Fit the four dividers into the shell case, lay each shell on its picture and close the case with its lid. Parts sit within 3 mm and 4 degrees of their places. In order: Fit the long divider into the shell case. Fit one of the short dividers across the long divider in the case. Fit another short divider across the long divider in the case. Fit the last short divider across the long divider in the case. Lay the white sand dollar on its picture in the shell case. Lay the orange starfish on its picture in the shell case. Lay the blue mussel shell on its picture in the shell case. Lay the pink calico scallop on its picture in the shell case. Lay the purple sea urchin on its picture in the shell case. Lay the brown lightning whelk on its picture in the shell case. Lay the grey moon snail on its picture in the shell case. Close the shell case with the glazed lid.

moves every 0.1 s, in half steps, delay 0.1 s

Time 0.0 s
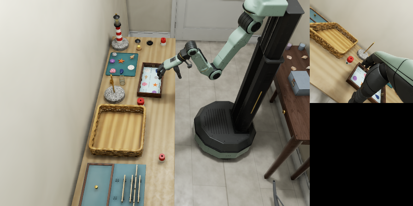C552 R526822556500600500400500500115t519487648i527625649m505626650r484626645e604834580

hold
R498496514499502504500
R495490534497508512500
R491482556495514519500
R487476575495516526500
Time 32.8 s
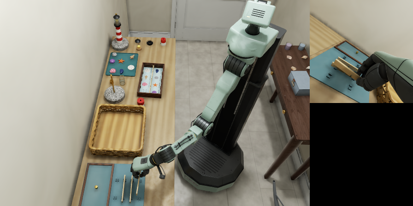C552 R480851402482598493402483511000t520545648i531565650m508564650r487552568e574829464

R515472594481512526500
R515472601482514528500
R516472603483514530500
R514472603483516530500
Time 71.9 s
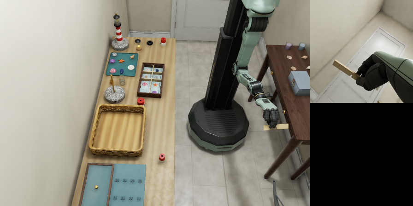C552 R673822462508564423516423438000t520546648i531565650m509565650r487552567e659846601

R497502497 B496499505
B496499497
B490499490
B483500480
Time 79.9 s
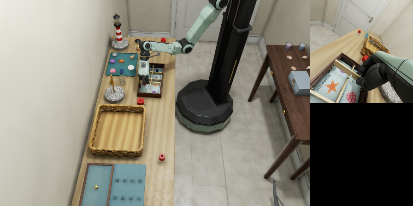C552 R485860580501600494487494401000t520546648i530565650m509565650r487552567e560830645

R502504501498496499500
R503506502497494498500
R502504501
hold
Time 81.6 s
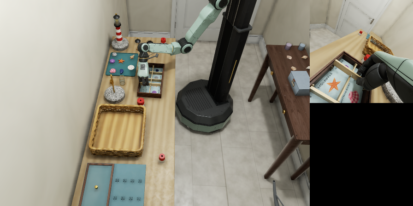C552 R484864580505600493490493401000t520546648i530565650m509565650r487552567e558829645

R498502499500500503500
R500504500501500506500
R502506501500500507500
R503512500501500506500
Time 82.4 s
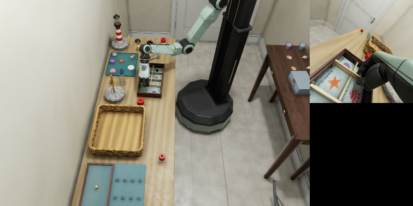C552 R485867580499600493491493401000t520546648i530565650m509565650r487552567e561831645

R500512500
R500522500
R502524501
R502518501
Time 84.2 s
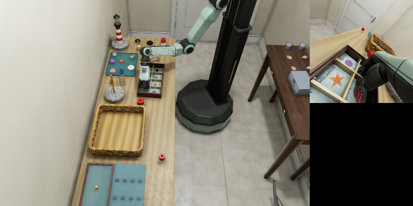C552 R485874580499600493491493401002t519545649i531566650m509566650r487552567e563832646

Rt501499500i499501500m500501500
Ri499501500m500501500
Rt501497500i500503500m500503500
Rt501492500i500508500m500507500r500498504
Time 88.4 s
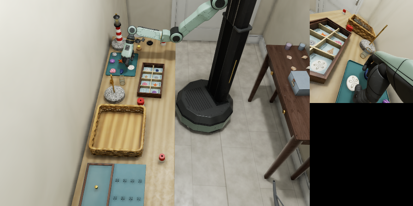C552 R450870637501600499464500407034t521520633i521593635m508552590r487549580e541819666

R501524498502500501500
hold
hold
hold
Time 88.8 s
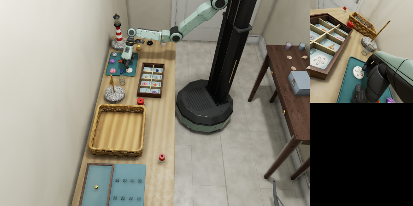C552 R450872637500600500464500407034t521520633i521593635m508552590r487549580e541819666

hold
R500512490
R500522483
R500530486
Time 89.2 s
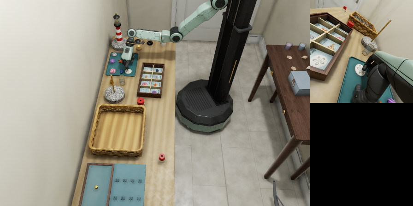C552 R450874635500600500465500406034t521520633i521593635m508552590r487549580e541819665

R500534493
R500528497
R502528501
R502528504503500500500
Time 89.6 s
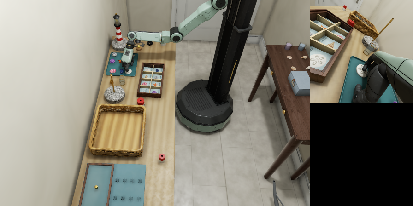C552 R449877633499600498465498406032t521520633i522590632m508552590r487549580e541819665

Ri499504503
Ri499504504
Ri499505505
Rt501502497i500500499
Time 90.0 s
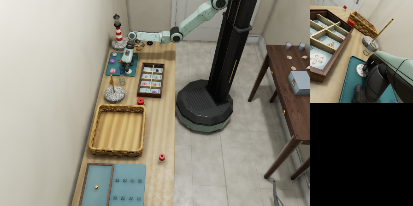C552 R449878634498600498465497406033t521520633i522591632m508552590r487549580e541819665

R503526502t501506495i500496499
Ri501495499
Rt500504498i500496501
Ri500497502
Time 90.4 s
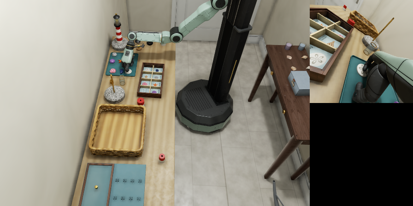C552 R449879634499600498465498406024t522526629i523585628m508552590r487549580e542819665

Ri500497502
Rt500504500i500497502
Rt500504500i500498502
Rt501504500i500498502
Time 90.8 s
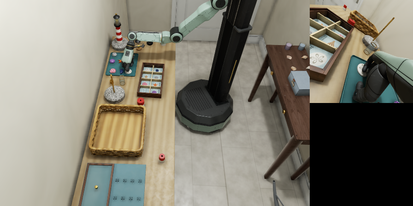C552 R449879634499600499465498406018t522529629i523581628m508552590r487549580e542819665

Rt501503500i500498503
Rt500503500i500498503
Rt500503500i500498503
Rt500504500i500498502
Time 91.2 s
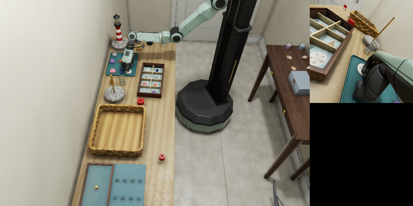C552 R449879634499600499465499406012t522533629i524576628m508552590r487549580e542819665

Rt500504500i500498502
Rt500504500i500498503
Rt500503500i500499503
Rt500503500i500498503
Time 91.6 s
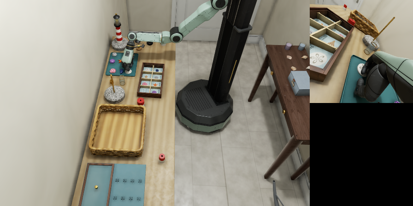C552 R449879634499600499465499406005t523538629i525571629m508552590r487549580e541819665

Rt500503500i500498502
Rt500504500i500498502
Rt500504500i500498502
Rt500504500i500498502
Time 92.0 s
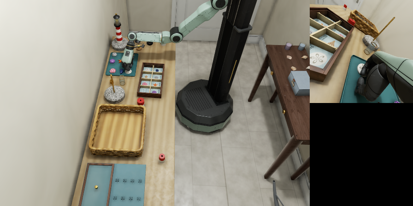C552 R449879634499600499465499406000t523542629i525566629m508552590r487549580e542819665

Rt500504500i500497502
Rt500504500i500497502
Rt500505500
Rt500505499
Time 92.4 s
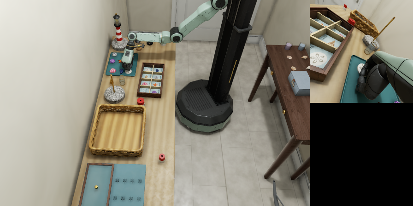C552 R449879634499600499465499406000t523546629i526562630m508552590r487549580e542819665

R502512501t500501499i500501501
R502510501t500502498i500499500m500500497r500500498
R502504501m500500496r500500496
R502494501m500500496
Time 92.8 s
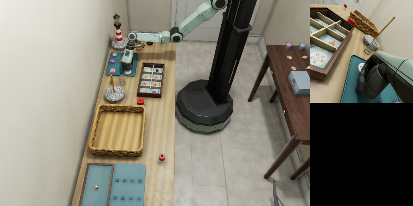C552 R450879634499600499465499406000t522547629i526562630m508552587r487549578e542819665

R500476500m500500496r500500497
R500460500r500501497
R500458500m500500498
R500466500
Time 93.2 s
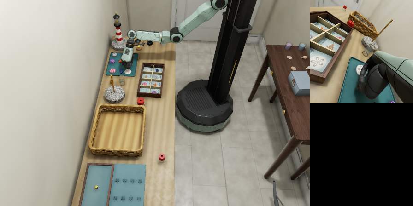C552 R450872634499600500464500407000t522547629i526562630m508552583r487550574e542819664

R500480500m500500499
hold
hold
hold
hold
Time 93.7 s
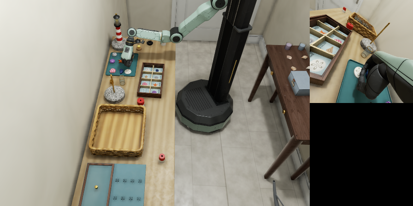C552 R450869634500600500465500406000t522547629i526562630m508552583r487550573e542819664

R496510502t500500499i499501501
R494518505501500498500t499489504i498513503m500500503r500499503
R494520505t498480505i496525505r500499505
R494518505t499478504i497523503r500499506
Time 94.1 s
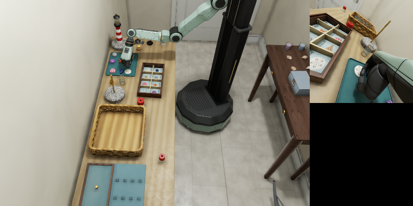C552 R448873635501600501465501406015t521532633i522581634m508552585r487549577e540818665

R498512503t500485502i498517501m500500503
Rt500491500i499508500m500500504
hold
Rm500500502
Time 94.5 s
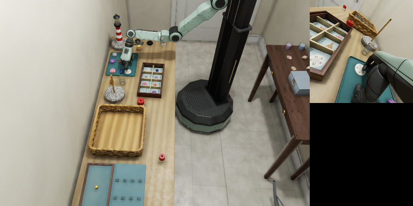C552 R448874635500600501465501406033t521520634i521592635m508552589r487548580e540818665

hold
hold
R498498496500508500500
R496496492500516500500
R493494485500522500500
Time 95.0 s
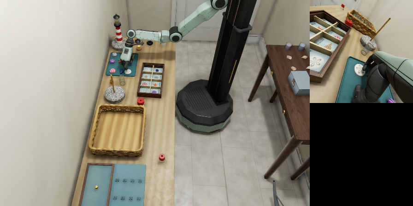C552 R448873634501600501459501409033t521520633i521592635m508552590r487548580e541819664

R491492481500528500500
R492492480500530500500
R492494480502532501500
R489496480500532503500
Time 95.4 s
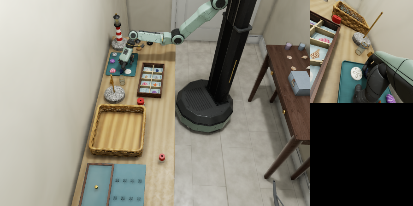C552 R445871630501600501437501423033t521520633i521592635m508552590r487548580e545822661

R491498481499528502500
R493498485500522500500
R494498491502516501500
R498500496500508500500
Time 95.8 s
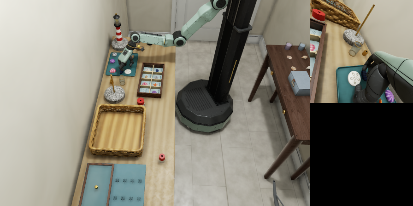C552 R444871627500600501426501433033t521520633i521592635m508552590r487548580e548824659

R501502498500502500500
hold
hold
hold
R505514496
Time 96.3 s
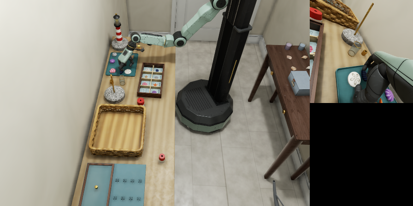C552 R444871627500600501425501433033t521520633i521592635m508552590r487548580e548824658

R507528493499498502500
R507536493
R502534497
R501528498
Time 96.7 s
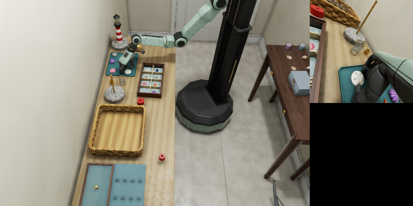C552 R445878625500600500426500433033t521520633i521592635m508552590r487548580e550826658

R502520501
R502514501
Ri500501501
hold
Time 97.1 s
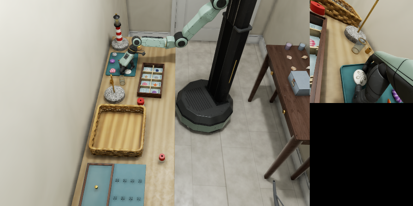C552 R445879625499600500426499433033t521520633i521592634m508552590r487548580e550826658

Rt500500501
Rt500501500i500501500
Rt501504496i501497496
Rt501505496i501495496
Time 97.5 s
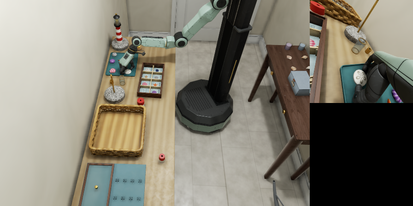C552 R445879625499600500426499433031t521521632i522592633m508552590r487548580e550826658

Rt501504497
Rt500498502i499500500
Rt499500502i500498500m500500499r500500499
Rt499502501i500497500m500500496r500500497
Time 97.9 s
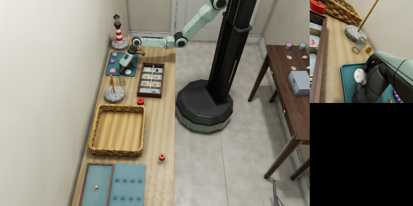C552 R445880625499600500426500433028t522523630i522589631m508552589r487548580e550826658

Rt500502500i501496499r500500496
R502504501498498499500t501503499m500500496r500500496
R502500501t501503498m500500496r500500496
R502494501500500500500r500501497
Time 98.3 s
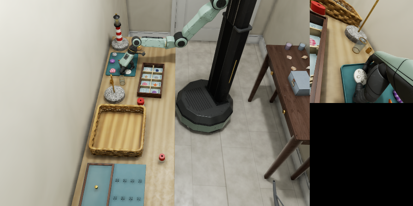C552 R445880625500600500426500432027t522524629i522588630m508552583r487548574e550826659

R500478500t500504498i500495499m500500497
R500464500t500504499r500501498
R500458500t500505499i500494499m500501498r500501498
R500462500i501493498m500501497r500501497
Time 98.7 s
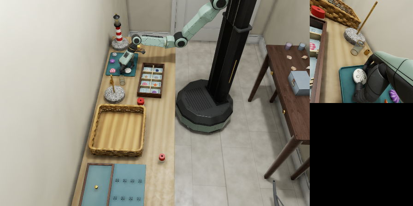C552 R446873625500600500426499432027t522524629i522588631m508553581r487550572e550826658

R498474499t500506498i501492498
R498488499m500500497r500501497
hold
hold
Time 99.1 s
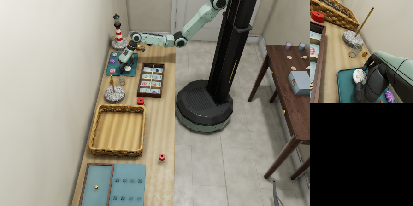C552 R445870625500600500426500432028t522524629i522588631m508554577r487551568e549825658

Rm500501499
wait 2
R506478499500502500500
R513460499499506502500
R532464496497516505500
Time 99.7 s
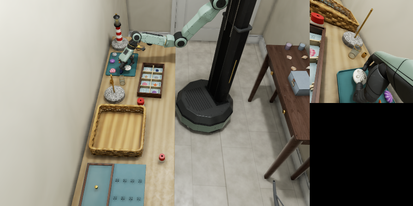C552 R446865625499600499425499434028t521524629i522588631m508554576r487551568e550826658

R553478494494528508500
R562482492495532511500
R563482491495534511500
R565484492494534508500
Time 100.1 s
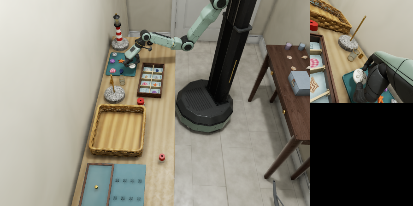C552 R459860623491599496412490453028t521524629i522588631m508554576r487551568e568836657

R566486493494536505500
R566490490495536504500
R567494489498536499500
R567500489501536496500
